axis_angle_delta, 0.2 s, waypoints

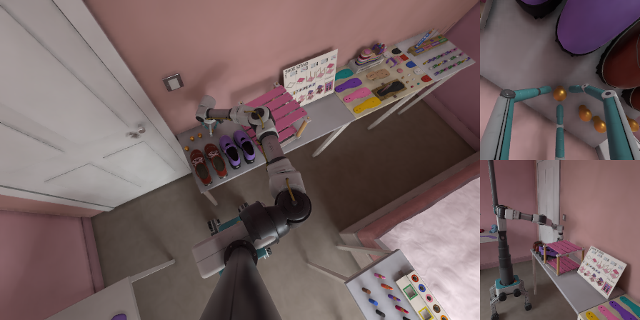R 709 -141 37, 6 5 -100, -18 98 4, 43, tips 0 -28 199, 24 14 199, -24 14 199. Base. Camera 35 -31 1169, 32 -16 -93, -44 -90 0

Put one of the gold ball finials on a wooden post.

position: 0.0 0.0 -0.9; rotation: -0.68 -0.13 0.72 0.2; gripper: 4.4; thumb: 0.0 0.0 0.0; index: -0.1 0.0 0.0; middle: 0.0 0.0 0.0
base: 0.0 0.0 0.0
